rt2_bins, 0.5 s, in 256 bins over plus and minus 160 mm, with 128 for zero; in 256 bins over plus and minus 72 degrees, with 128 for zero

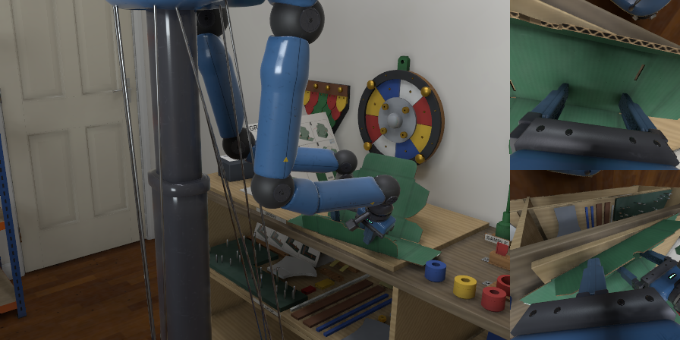R 393 -132 68, 26 48 -83, -26 87 42, 0. L 460 29 35, 21 7 -98, -30 95 0, 93. Base. Camera -584 -1170 685, 48 83 -29, 86 -50 0

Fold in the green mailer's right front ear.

0 130 57 127 95 138 131 146 128 128 128 128 128 128 0 128 128 128
